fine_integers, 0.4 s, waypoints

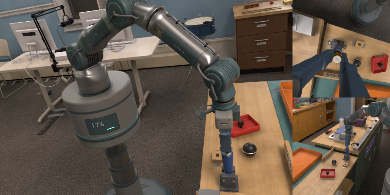R 565 428 176, -7 3 -100, -92 38 8, 22. Camera 1228 185 751, -88 3 -47, 14 97 -19
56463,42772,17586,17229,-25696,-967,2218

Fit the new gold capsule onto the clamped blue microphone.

56481,42818,16024,17237,-25715,-967,0
